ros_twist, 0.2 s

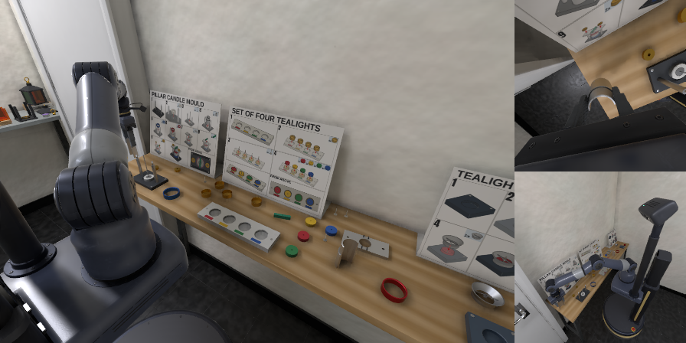R 430 545 102, 0 -2 -100, -17 -98 2, 45. Base. Camera -91 -452 535, 73 46 -51, 54 -84 1

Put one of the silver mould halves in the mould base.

twist: {linear: {x: -0.019, y: -0.110, z: 0.166}, angular: {x: 0.00, y: 0.00, z: 0.13}}
gripper: {position: 0.035}
cmd_vel: {linear: {x: 0.000, y: 0.000}, angular: {z: 0.00}}
